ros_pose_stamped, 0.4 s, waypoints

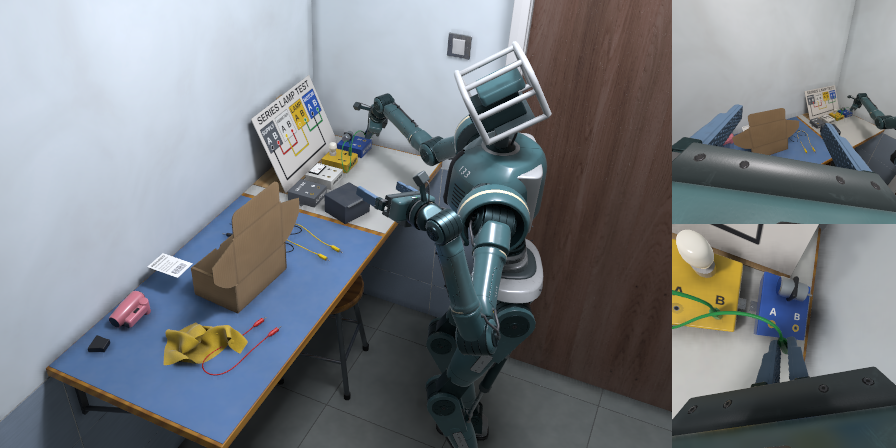R 438 -759 101, 29 -43 -85, 1 -89 45, 12. L 329 337 550, 68 -73 -7, -72 -65 -25, 110. Base. Camera 267 1760 1460, 10 -81 -58, -99 -12 0
right_pose: {position: {x: 0.4375, y: -0.7588, z: 0.1007}, orientation: {x: 0.962, y: 0.042, z: 0.143, w: 0.230}}
right_gripper: {position: 0.0116}
left_pose: {position: {x: 0.3290, y: 0.3373, z: 0.5496}, orientation: {x: 0.628, y: -0.374, z: 0.654, w: 0.192}}
left_gripper: {position: 0.1100}
base: {forward: 0.0000, left: 0.0000, turn_left: 0.000}

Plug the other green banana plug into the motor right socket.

right_pose: {position: {x: 0.4425, y: -0.7697, z: 0.1076}, orientation: {x: 0.944, y: -0.084, z: 0.227, w: 0.225}}
right_gripper: {position: 0.0000}
left_pose: {position: {x: 0.3290, y: 0.3372, z: 0.5496}, orientation: {x: 0.628, y: -0.374, z: 0.654, w: 0.192}}
